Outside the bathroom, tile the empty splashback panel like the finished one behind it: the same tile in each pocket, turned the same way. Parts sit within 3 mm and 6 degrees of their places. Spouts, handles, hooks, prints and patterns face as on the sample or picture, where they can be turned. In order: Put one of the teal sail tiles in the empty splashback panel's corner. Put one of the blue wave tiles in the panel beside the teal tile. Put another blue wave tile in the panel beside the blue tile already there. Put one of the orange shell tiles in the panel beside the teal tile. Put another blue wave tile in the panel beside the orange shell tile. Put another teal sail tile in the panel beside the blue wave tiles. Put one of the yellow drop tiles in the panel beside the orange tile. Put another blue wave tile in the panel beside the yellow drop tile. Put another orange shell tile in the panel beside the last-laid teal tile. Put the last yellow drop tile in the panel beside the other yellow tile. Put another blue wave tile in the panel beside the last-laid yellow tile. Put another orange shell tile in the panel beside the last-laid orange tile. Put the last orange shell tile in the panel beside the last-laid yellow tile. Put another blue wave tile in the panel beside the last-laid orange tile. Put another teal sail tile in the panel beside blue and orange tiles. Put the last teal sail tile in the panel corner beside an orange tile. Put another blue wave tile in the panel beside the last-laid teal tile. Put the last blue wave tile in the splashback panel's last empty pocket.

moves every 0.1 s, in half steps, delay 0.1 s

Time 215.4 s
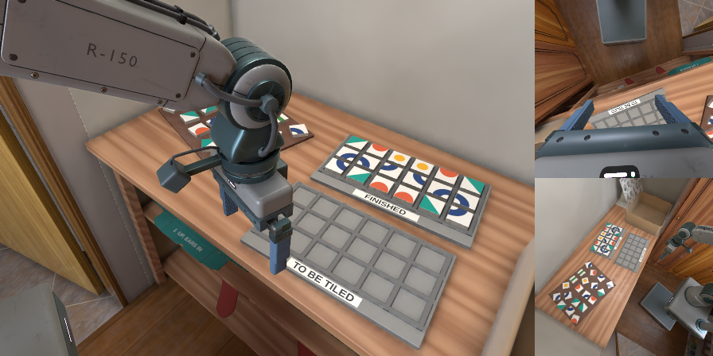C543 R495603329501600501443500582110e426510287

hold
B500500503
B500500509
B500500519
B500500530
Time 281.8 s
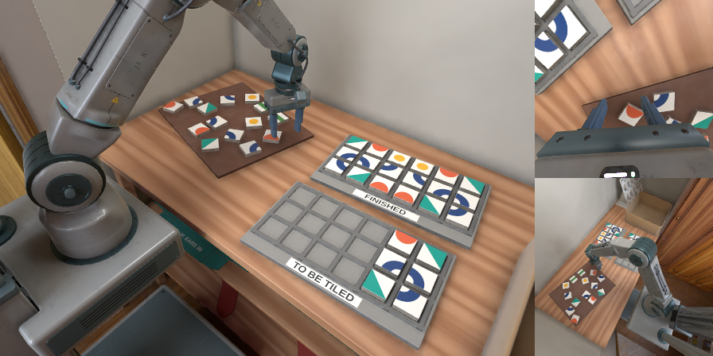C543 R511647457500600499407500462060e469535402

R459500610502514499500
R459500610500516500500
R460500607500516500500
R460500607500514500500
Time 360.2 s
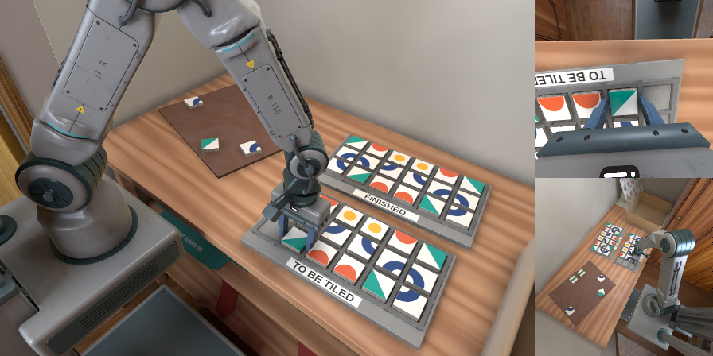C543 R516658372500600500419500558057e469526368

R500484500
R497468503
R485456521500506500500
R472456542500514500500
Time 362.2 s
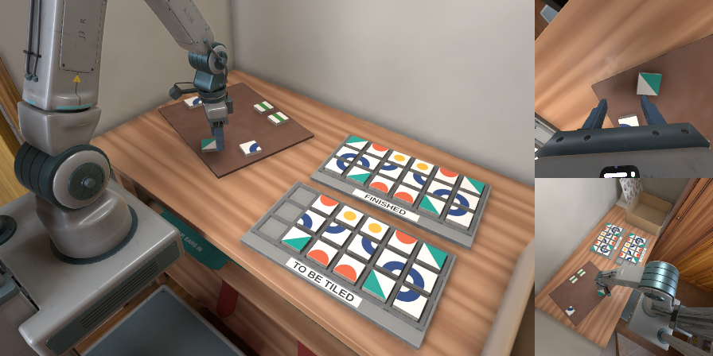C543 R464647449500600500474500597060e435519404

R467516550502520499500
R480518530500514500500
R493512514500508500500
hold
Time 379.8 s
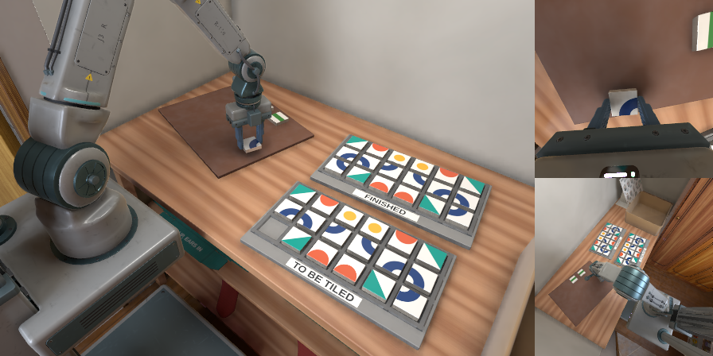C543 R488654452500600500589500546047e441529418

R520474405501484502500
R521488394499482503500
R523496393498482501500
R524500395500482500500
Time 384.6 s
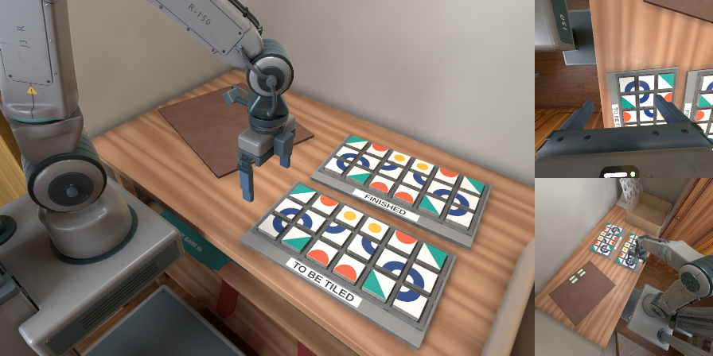C543 R501624380500600500558500581110e432511373

done
